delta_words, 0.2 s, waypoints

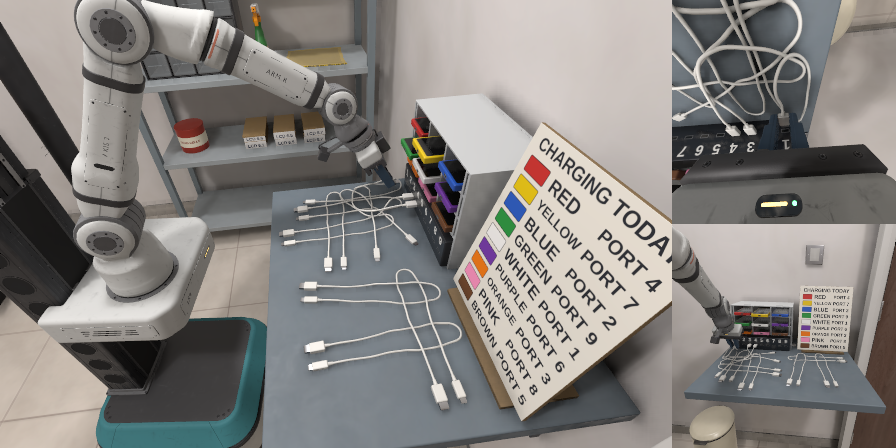R 99 471 687, 51 86 6, -11 0 99, 15. Camera 508, -3 66 75, 100 5 0

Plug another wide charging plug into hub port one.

R right 5 near 1 close 15
